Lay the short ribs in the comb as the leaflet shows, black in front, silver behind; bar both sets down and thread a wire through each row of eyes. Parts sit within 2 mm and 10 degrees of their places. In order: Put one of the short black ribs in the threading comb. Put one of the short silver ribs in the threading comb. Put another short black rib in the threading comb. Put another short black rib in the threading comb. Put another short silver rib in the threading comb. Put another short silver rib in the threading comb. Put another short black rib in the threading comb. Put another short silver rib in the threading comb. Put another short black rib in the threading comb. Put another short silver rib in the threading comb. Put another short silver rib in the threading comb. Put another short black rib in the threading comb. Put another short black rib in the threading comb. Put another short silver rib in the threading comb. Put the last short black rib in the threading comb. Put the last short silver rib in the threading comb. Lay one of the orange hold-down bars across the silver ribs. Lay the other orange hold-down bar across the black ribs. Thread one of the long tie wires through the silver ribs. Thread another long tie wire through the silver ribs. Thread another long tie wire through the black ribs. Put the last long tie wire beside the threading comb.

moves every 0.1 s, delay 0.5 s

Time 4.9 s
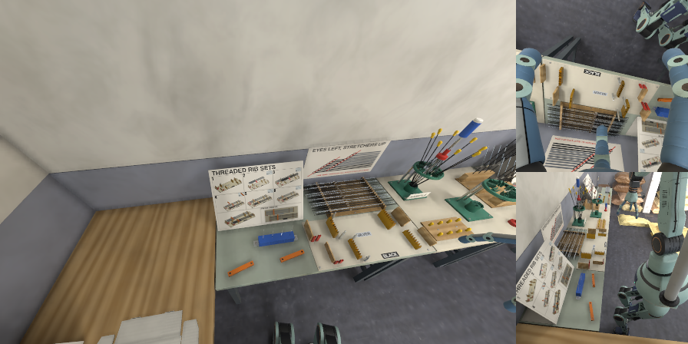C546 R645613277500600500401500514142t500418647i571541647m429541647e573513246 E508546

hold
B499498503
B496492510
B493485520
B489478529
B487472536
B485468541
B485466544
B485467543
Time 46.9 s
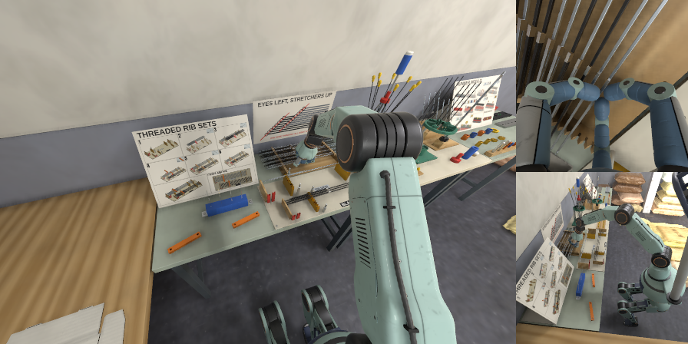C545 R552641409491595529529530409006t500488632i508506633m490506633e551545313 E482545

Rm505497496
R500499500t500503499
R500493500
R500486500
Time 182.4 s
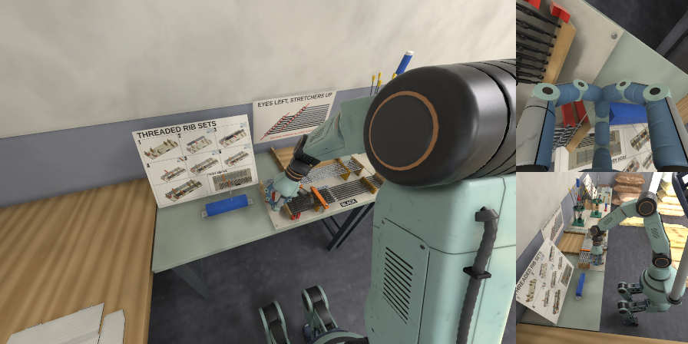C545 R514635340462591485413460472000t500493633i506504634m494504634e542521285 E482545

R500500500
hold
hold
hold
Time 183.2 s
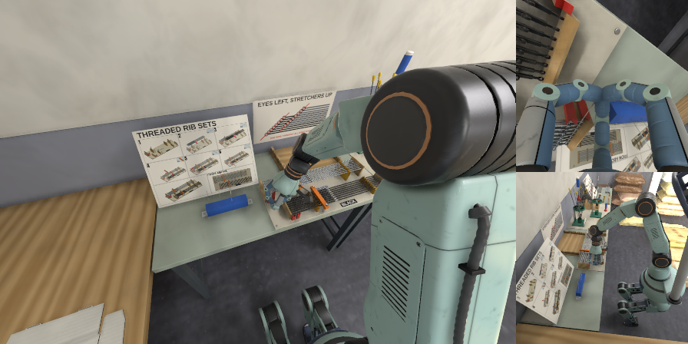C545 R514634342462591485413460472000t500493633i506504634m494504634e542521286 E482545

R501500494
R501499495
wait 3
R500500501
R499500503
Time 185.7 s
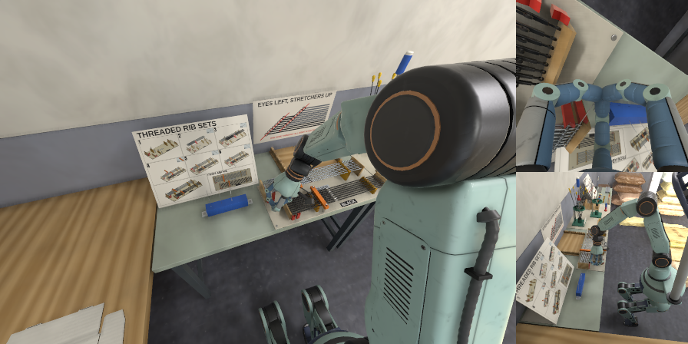C545 R514635340462591485413460473000t500493633i506504634m494504634e542520285 E482545

R498500506
R498500506
R498501505
R498500505
R500500500
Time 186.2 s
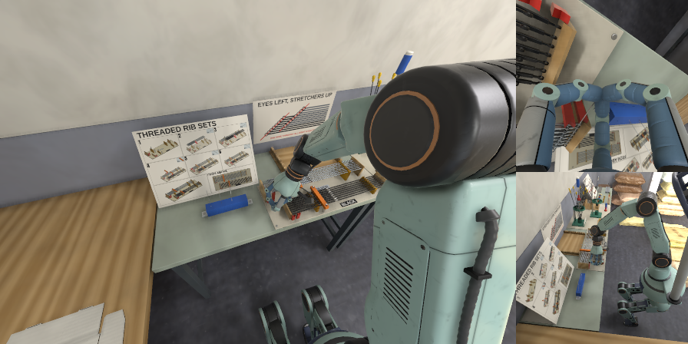C545 R514634340462591485413460472000t500493633i506504634m494504634e542521285 E482545

hold
hold
hold
hold
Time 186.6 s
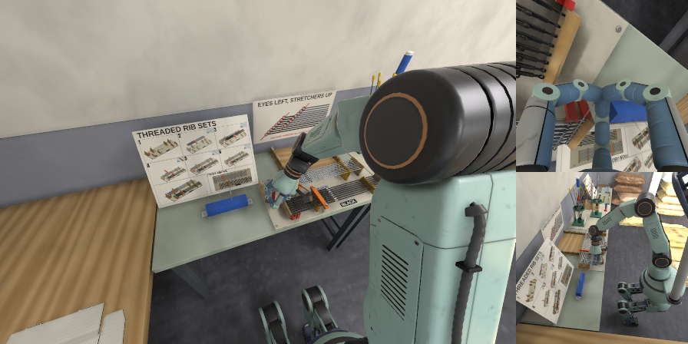C545 R513635343462591485413460473000t500493633i506504634m494504633e542522286 E482545

hold
R501500497
R501500494
R500500495
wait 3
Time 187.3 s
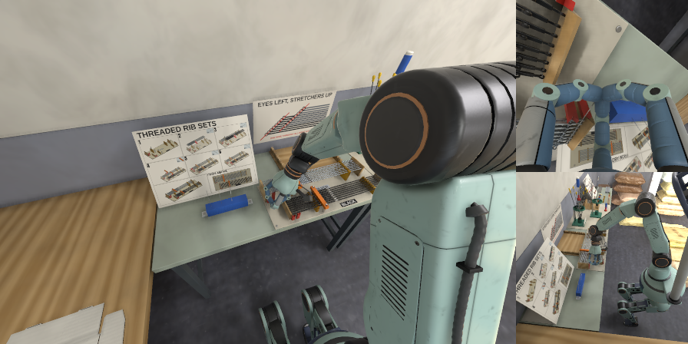C545 R513634343462591485413460472000t500493633i506504634m494504633e542521286 E482545

R499500502
R498501504
R498501505
R500500500
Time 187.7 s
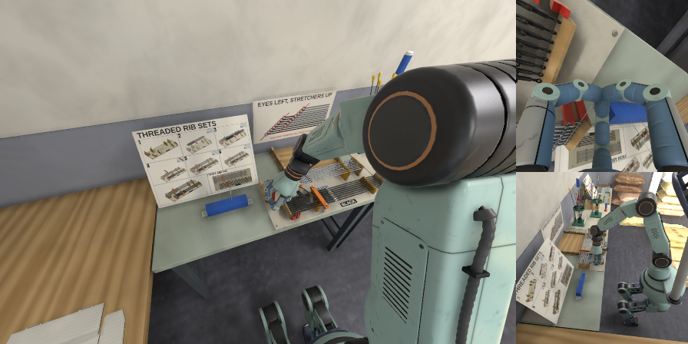C545 R514634341462591485413460472000t500493633i506504634m494504633e542521285 E482545

hold
hold
hold
hold
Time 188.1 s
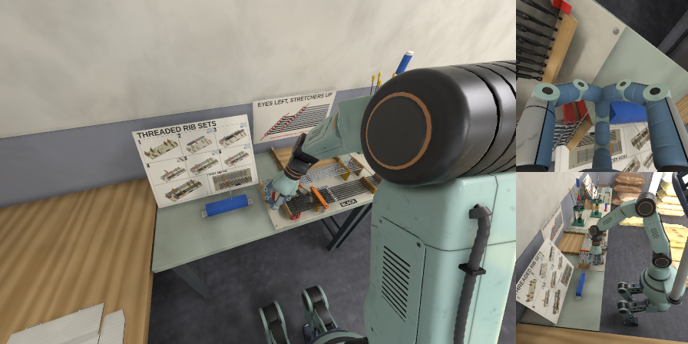C545 R513634342462591484413460473000t500493633i506504634m494504633e542521286 E482545

hold
R502500496
R503500494
R502500496
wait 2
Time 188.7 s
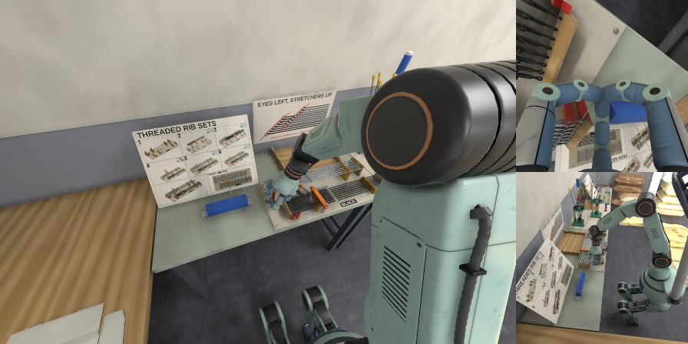C545 R513634342462591485413460472000t500493633i506504634m494504633e542521286 E482545

hold
R499500502
R498501504
R498501505
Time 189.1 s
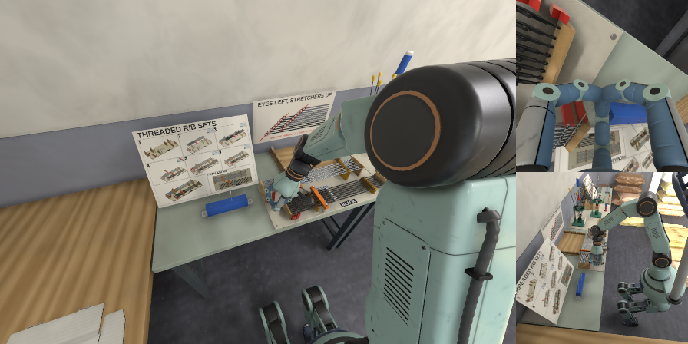C545 R514634340462591485413460473000t500493633i506504634m494504633e542520285 E482545

R498500506
R498500506
R498500506
R498500505
R498501505
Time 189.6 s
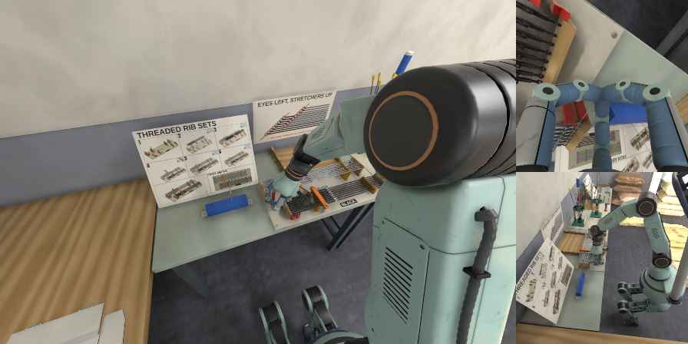C545 R514634341462591485413460472000t500493633i506504634m494504633e542521285 E482545

R498501505
R499500505
R500500499
hold
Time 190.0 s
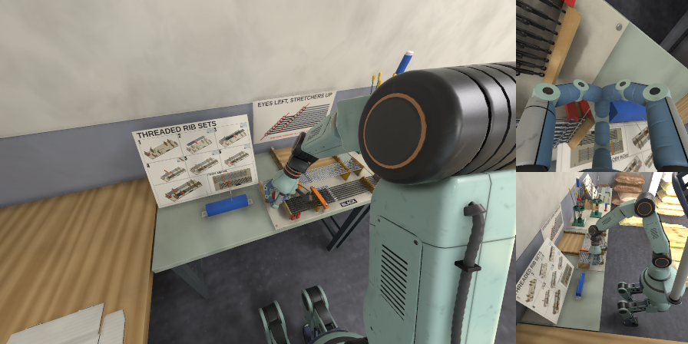C545 R513634343462591485413460473000t500493633i506504634m494504633e542522287 E482545

hold
hold
hold
hold
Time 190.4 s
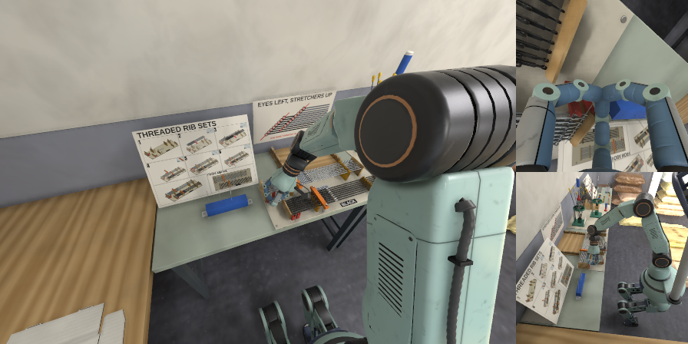C545 R512634345462591485413460472000t500493633i506504634m494504633e542523288 E482545

Rt500503498
Rt500501498i497498497m503498497
Rt500497499i502501498m498501498
Rt500495500i505503499m495503499
Rt500495500
Rt500496501
hold
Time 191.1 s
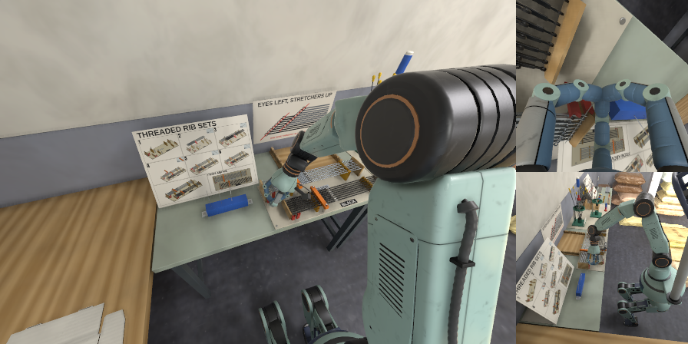C545 R513634345462591485413460473000t500493633i506504634m494504633e542522288 E482545

hold
R501500498m499500501
R504500488
R505500480
